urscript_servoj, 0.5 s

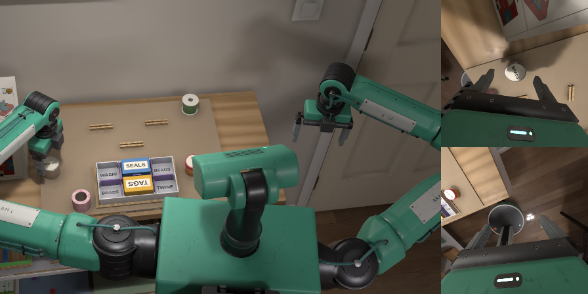R joints 117 52 -93 121 -66 97 -110, 452 -216 304, 0 0 -100, 0 -100 0, 110. L joints 84 82 -91 109 87 -85 102, 484 496 84, -1 0 -100, 96 -26 -1, 88. Torso joints 640. Base. Camera -623 136 1570, 63 -6 -78, 3 -99 10
servoj([2.0455, 0.9091, -1.6236, 2.1037, -1.1550, 1.6982, -1.9277]) # right
rq_move(0) # right
servoj([1.4705, 1.4303, -1.5828, 1.8978, 1.5225, -1.4781, 1.7746]) # left
rq_move(51) # left
set_torso([0.640])
set_base([0.000, 0.000, 0.0000])

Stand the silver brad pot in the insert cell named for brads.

servoj([1.4647, 1.4259, -1.5846, 1.8950, 1.5191, -1.4711, 1.7755]) # left
set_base([0.000, 0.000, -0.0005])
